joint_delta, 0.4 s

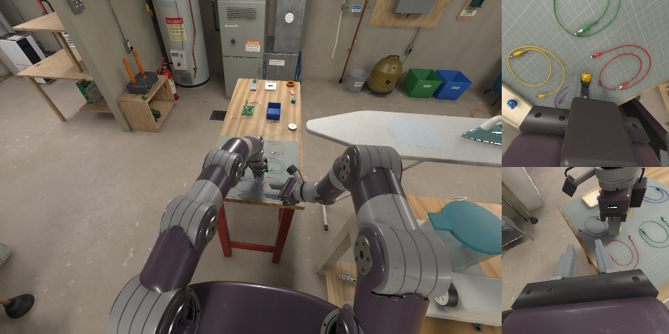R joints -3 35 40 87 104 50 21, 508 -3 105, 33 76 -56, 92 -40 1, 36. L joints -12 74 7 43 6 49 -38, 629 53 25, 9 -10 -99, -73 -69 0, 18. Torso joints 771. Camera 22 9 792, 65 8 -75, 13 -99 0

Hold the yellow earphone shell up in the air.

R458586466407524501539500 L566366554612512465214482
